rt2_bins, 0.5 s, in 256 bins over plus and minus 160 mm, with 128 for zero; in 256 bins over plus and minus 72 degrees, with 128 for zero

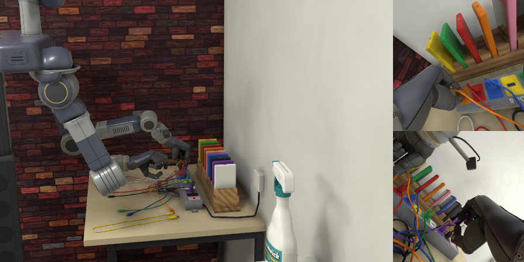R 446 -32 101, 70 -38 -60, 65 0 76, 4, tips 17 33 106, 18 61 108, 6 43 74, -10 40 66, -22 39 60. L 568 132 53, 7 -7 -100, -99 -9 -6, 0, tips 10 -40 123, 16 -55 126, 6 -45 63, -10 -43 56, -22 -41 51. Base. Camera -72 -1752 739, 34 91 -26, 94 -35 -1

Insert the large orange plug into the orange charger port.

0 128 128 128 128 128 128 245 128 128 128 128 128 128 128 128 128 128 128 128 128 128 128 128 127 128 132 127 128 255 128 128 128 128 128 128 128 128 128 128 128 128 128 128 128 128 128 128
